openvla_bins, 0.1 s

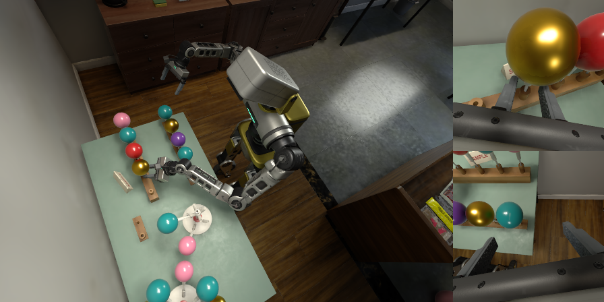R -296 -345 1181, -53 66 53, -67 -71 22, 110. L -387 102 1092, -92 15 36, 2 -91 42, 36. Base. Camera 1207, 16 -43 -89

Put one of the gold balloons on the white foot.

128 128 128 128 128 128 255 124 128 130 128 128 128 83 128 128 128
